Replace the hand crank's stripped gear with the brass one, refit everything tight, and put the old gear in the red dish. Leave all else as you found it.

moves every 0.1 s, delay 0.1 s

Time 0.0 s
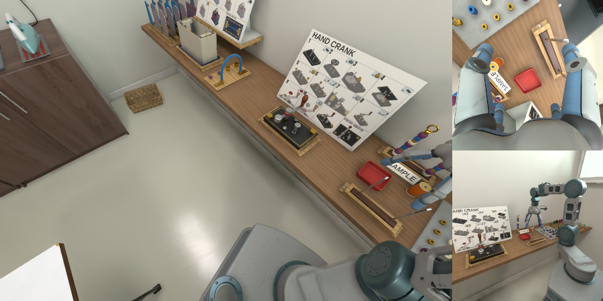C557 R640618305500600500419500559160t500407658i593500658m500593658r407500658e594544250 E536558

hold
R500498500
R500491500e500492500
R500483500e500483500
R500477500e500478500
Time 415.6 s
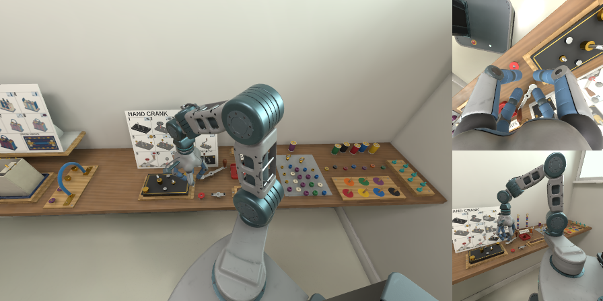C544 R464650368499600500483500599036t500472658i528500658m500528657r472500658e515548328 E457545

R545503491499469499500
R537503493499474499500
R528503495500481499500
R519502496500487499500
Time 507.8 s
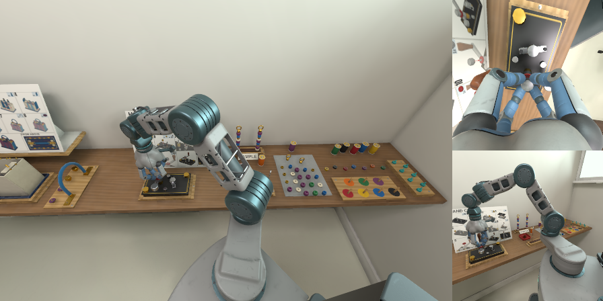C544 R424656376500600500438500422017t500481656i518500657m500518656r482500656e481561343 E457545

R501500500500553500500
R501500500500553500500
R501500500500553500500
R501500500500552500500
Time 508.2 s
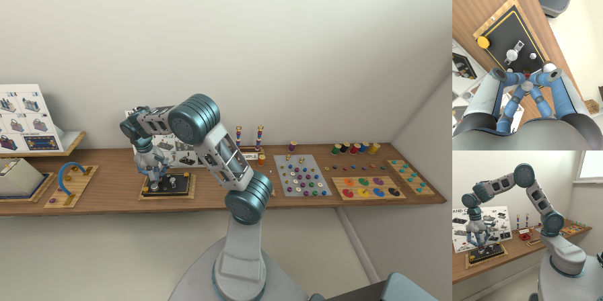C544 R424656376500600500401500488017t500481656i518500657m500518656r482500656e481561343 E457545

R501500499499552500500
R501500499499553500500
R501500499500553500500e501501500
R501500499500552500500
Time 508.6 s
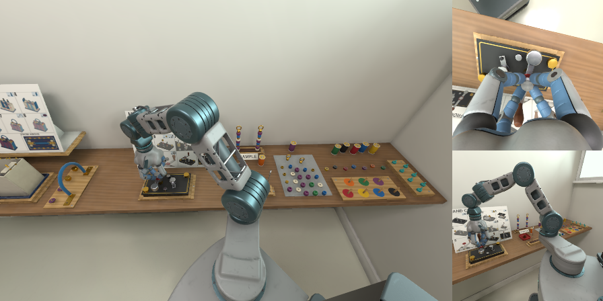C544 R424656376500600500421500561017t500481656i518500657m500518656r482500656e481560343 E457545

R501500499500552500500
R501500499499552500500
R501500499500552500500
R500500499500552500500
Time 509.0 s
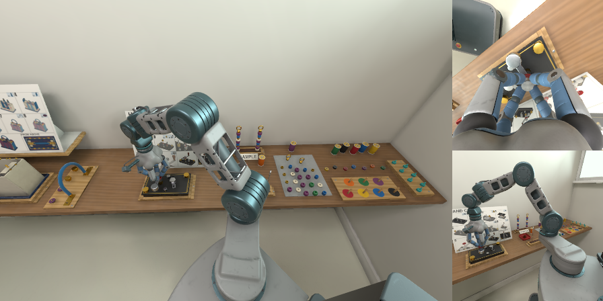C544 R424656376500600500487500599017t500481656i518500657m500518656r482500656e481560343 E457545

R500500498500553500500
R500500499500553500500
R500500499500552500500
R499500499500552500500e500501500
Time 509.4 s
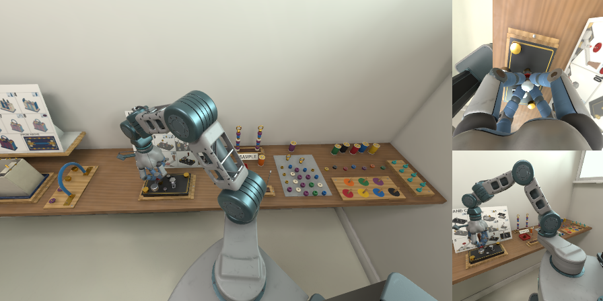C544 R424656376500600500561500579017t500481656i518500657m500517656r482500656e480558343 E457545

R499500499500552500500
R499500499500549501500
R499500499500531500500
R499500499500511500500
